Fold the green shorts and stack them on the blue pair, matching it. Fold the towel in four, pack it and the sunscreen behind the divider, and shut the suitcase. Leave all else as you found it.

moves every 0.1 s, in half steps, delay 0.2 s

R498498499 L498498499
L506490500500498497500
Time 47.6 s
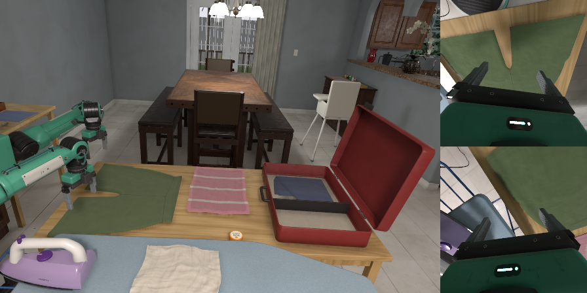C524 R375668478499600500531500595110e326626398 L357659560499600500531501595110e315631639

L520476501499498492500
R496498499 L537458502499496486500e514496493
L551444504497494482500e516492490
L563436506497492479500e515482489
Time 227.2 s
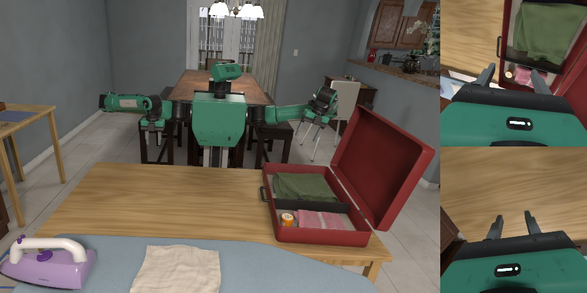C524 R421651581500600500600500501048e348616636 L607624560474596501596526497080e656608637

R500458503e500456497 L500458503e500456497
R499452502e501454498 L500452503e498452496
R499454502e501456498 L500452503e498454496
R500460503e501458496 L497458503e498458496
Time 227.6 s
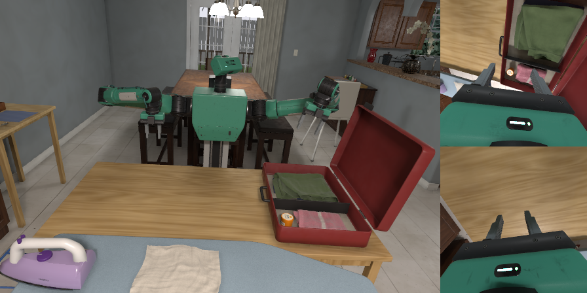C524 R421642581500600500600500501048e348606636 L607615560474596501596526497080e656599637

R500458503e501456496 L497458503e498456496
R499452502e503454497 L500452503e498452496
R499454502e501456498 L500454503e498454496
R500456503e501456498 L500456503e498456496
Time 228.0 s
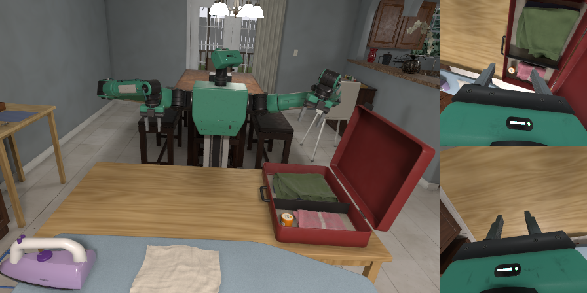C524 R421633581500600500600500501048e348597636 L607605560474596501596526497080e656589637

R500458503e501458498 L499458502e498458496
R500458503e501460496 L499458502e498458496
R499454502e501456496 L500454503e498456496
R499454502e501454498 L500454503e498454496
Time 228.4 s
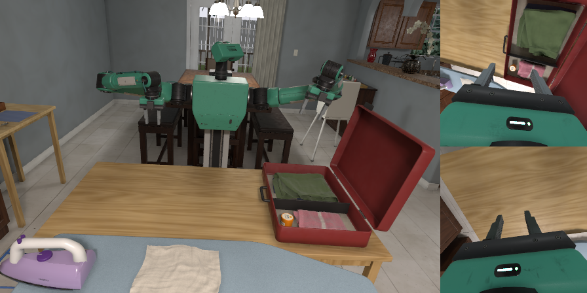C524 R421624581500600500600500501048e348588636 L607596560474596501596526497080e656580637

R500458503e501456498 L500458503e498456496
R500460503e501460496 L499458504e498458496
R500462503e500460497 L499460504e500458497
R499466502e500458500 L499466502e501458498
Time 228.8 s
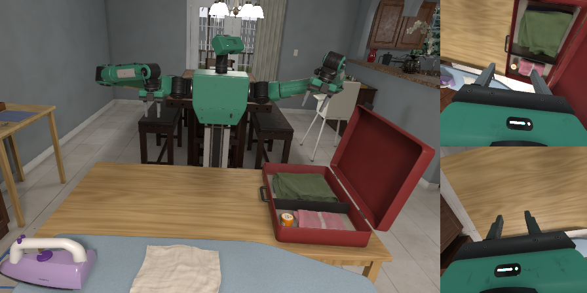C524 R422613581500600500600500501048e348576636 L607586560474596501596526497080e656569637

R497476503e500468500 L499476502e500470497
R499486504 L500486503e498484496
R500494503 L500494503
hold
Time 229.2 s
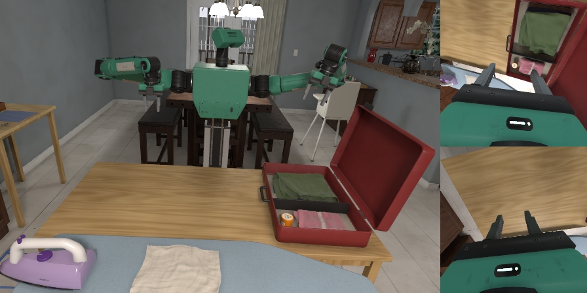C524 R421608581500600500600500501048e348570637 L607580560474597501596526497080e657563638

hold
hold
hold
B498505500
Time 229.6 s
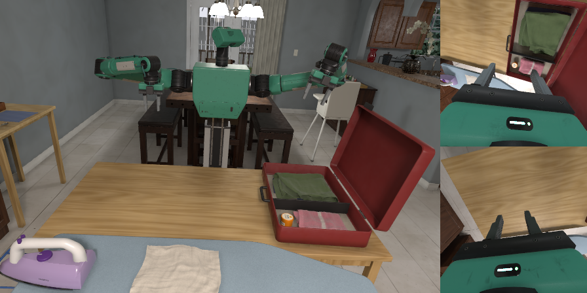C524 R421607581500600500600500501048e348570637 L607580560474596501596526497080e657563638

B494515500
B488526500
B484537500
B480546500
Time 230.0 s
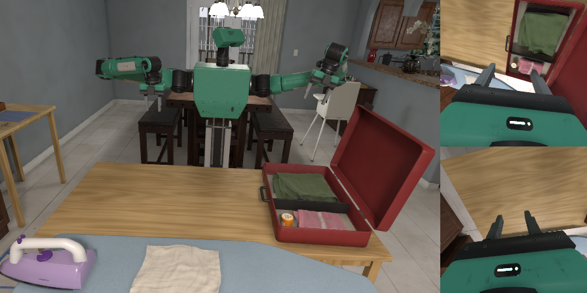C524 R424608582501600500600499501048e350570638 L609579561474597501597526497080e659563639

B477553499
B474558499
B474560500
B474560500
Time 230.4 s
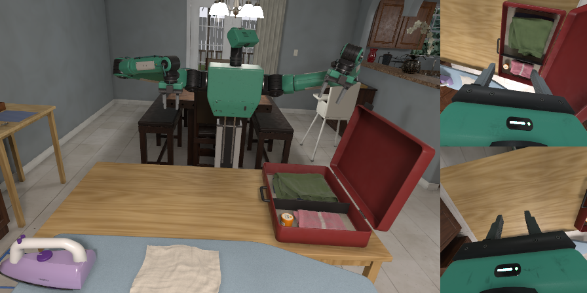C524 R446607592500600500600500501048e369570646 L631579571474596501596526497080e678563647

B475557500
B476554500
B479547500
B483539500
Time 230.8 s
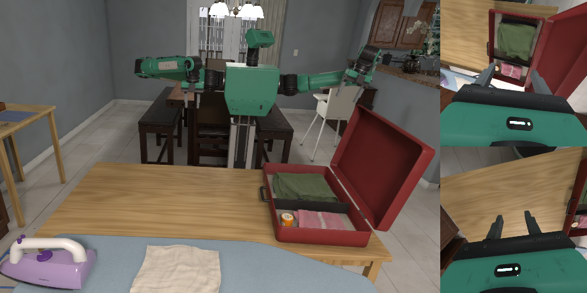C524 R471607603500600500600500500048e394570658 L656580582474596501596526497080e703563658

B488528500
B493517500
hold
hold
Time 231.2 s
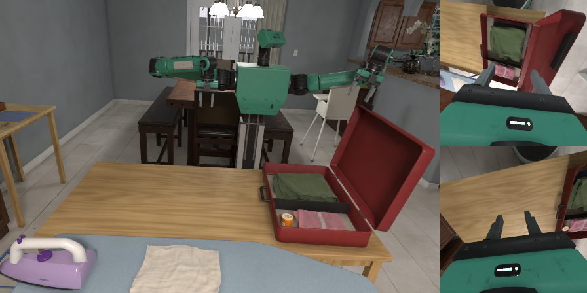C524 R486607610500600500600500500048e411570665 L672580589473596501596527497080e720563665

hold
hold
hold
hold
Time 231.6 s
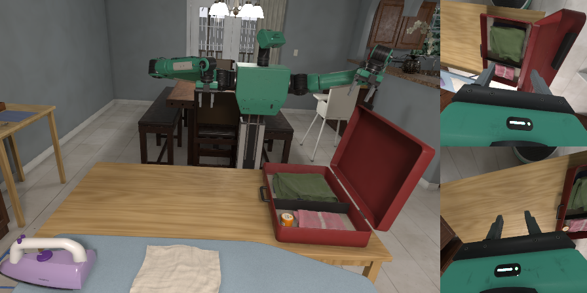C524 R485607609500600500600500500048e412570666 L671579588474597501596526497080e721563666

hold
hold
hold
hold
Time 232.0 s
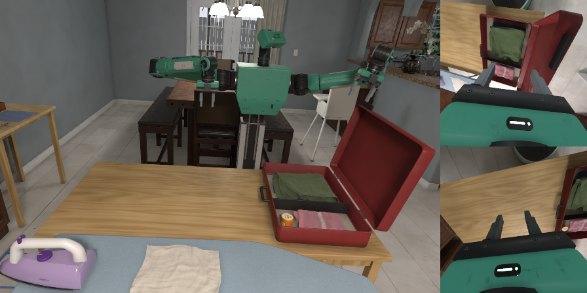C524 R486607610500600500600500500048e413570666 L672579589474596501596526497080e721563666

L514492512499500504500
L530486520501500508496
L544484529500498513500
L548486530501498514497
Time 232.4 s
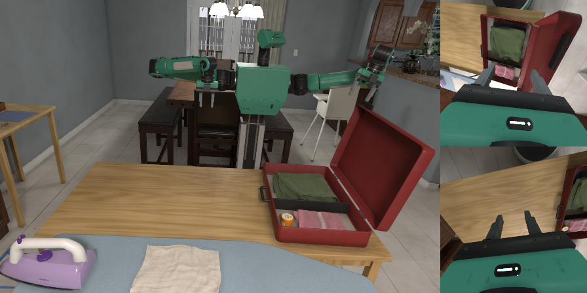C524 R486607609500600500600500500048e413570666 L673579590472596501596528496078e722563667

L549488528500498516500
L548490524500500516497
L546494520501500517500
L543498518501500517500
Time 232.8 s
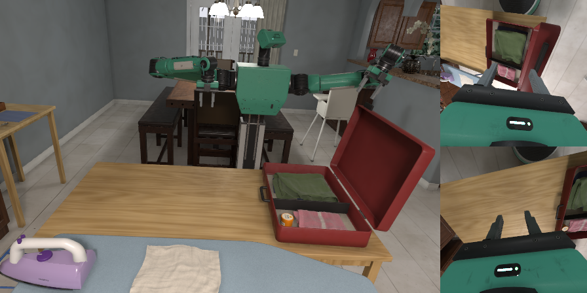C524 R486607610500600500600500500048e413570666 L683576595461592500592539498070e725568674

L542508515501498517500
L539518512501500517497
L538532511501500517500
L535542508500500518500
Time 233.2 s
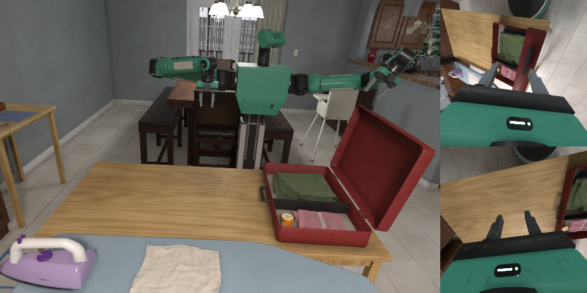C524 R486607610500600500600500500048e413570666 L693577598450587501586550498067e727573679

L529540506500500516500
L520534504499500510500
L510520503500500506500
hold
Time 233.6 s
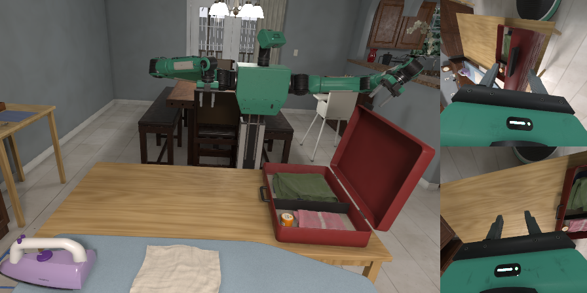C524 R486607610500600500600500500048e413570666 L700586600440580501580560498067e729578684

hold
hold
hold
hold
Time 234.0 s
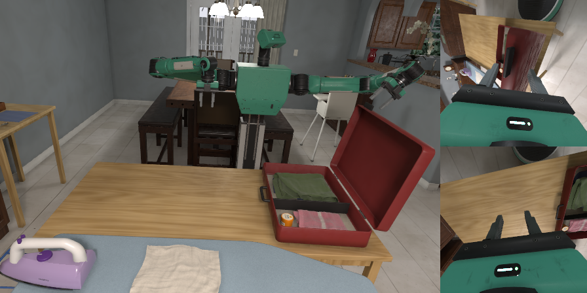C524 R486607610500600500600500500048e413570666 L701588600438579501579562498067e729580685

L496498502
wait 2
L497496503
hold
L497498503
L494508500499500502500
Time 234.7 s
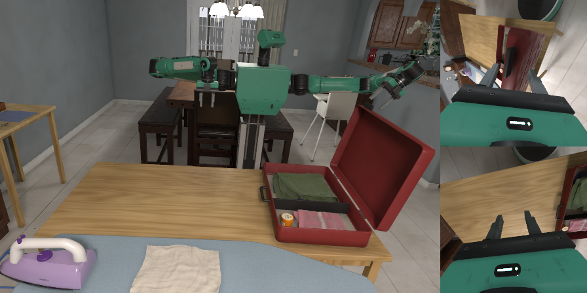C524 R486607610500600500600500500048e413570666 L701587600438579501579562498067e729580685

L490516499500500506500
L484522500501500508500
L482524500499500510500
L480524502498500509500
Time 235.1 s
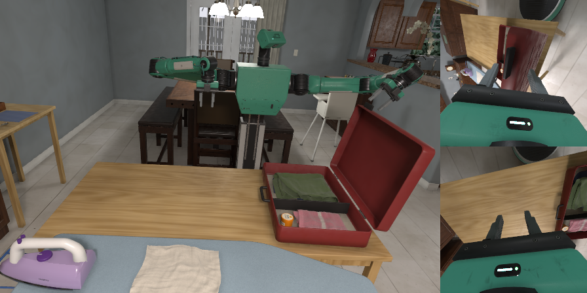C524 R486607610500600500600500500048e413570666 L699590599436577502577564499067e729580685

L479522503499500507500
L479518503500500506500
L479514503
L486506504500500503500
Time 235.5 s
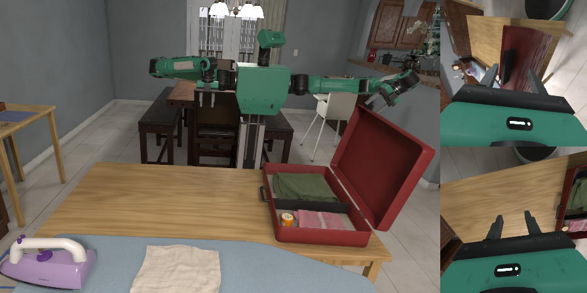C524 R486607610500600500600500500048e413570666 L696595599432573501573568498067e730582687

hold
hold
L499498502500500500497
hold
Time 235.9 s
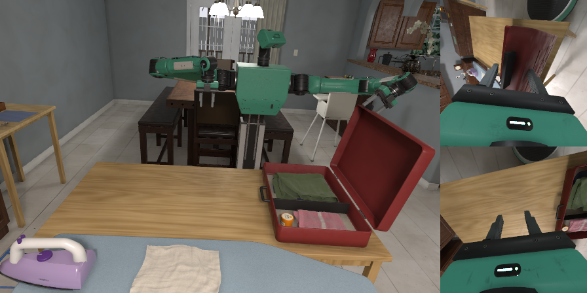C524 R486607610500600500600500500048e413570666 L693597599430572501572570498067e730583688

L497498503498500499497
hold
L497496503500500500497
hold
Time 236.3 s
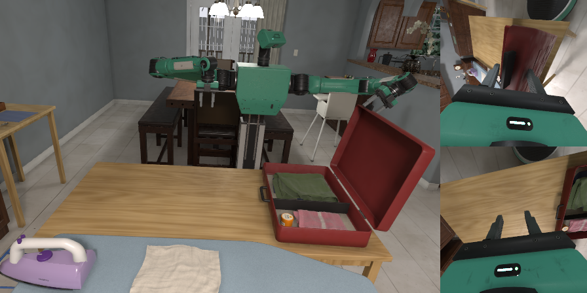C524 R486607610500600500600500500048e413570666 L693597599431572501572569498061e730583688

L497496503500500500497
L497498503
L497498503500500500497
hold
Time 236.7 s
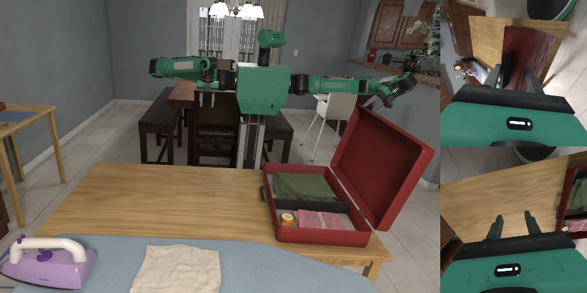C524 R486607610500600500600500500048e413570666 L694597599431572501572569498056e730583688

L497498503500500500497
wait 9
L489496501
L480494502501500498500
L472492502501500496500
L469492503500500494500
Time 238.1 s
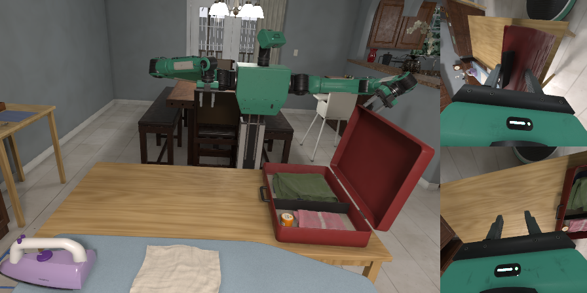C524 R486607610500600500600500500048e413570666 L693597599431573501573569498054e730583688

L465492502500500494500
L462492502500500494500
L459492502499500492500
L455492504499500492500e496484492
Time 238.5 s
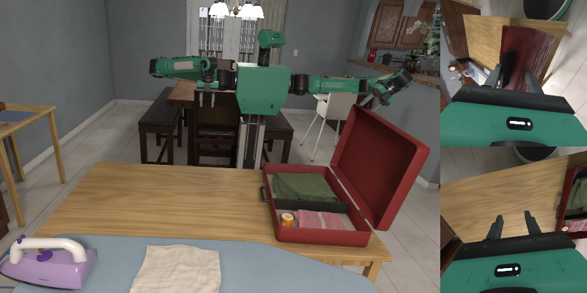C524 R486607610500600500600500500048e413570666 L688596599435576501576565498054e730582687

L451492503501500490500
L448494503499500489500
L443494502499500489500
L441496502499500489500
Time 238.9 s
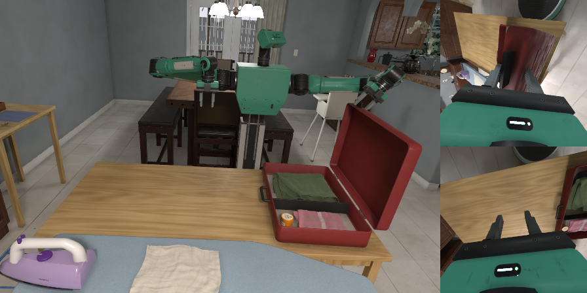C524 R486607610500600500600500500048e413570666 L680594599442582501582558498054e729579685

L439498504499500486500
L439500504499500486500
L439502504499500486500
L439502504497500487500
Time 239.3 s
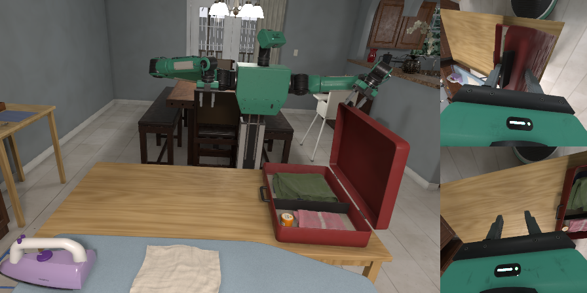C524 R486607610500600500600500500048e413570666 L668594599453588501588547498054e728576680

L442504504497500487500
L442506504499500486500e484468466
L442508504499500486500
L442510504499500486500
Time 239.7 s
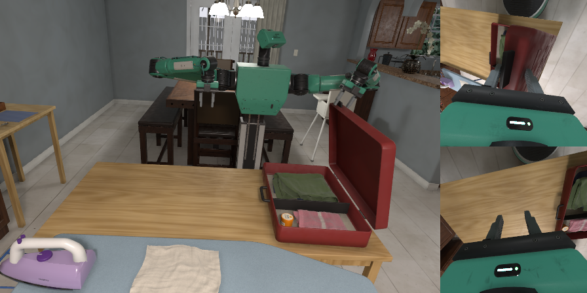C524 R486607610500600500600500500048e413570666 L656595600464593501593536498054e725571673

L445512503497500487500
L445512503497500487500
L445514503499500486500
L446516505500500487500
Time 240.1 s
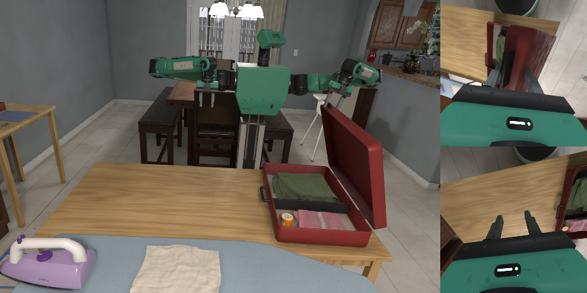C524 R486607610500600500600500500048e413570666 L644597600476597501597524498054e721564664

L446518505499500486500e465466452
L446520505499500486500e460464451
L448522503499500486500e456468450
L449524504499500486500
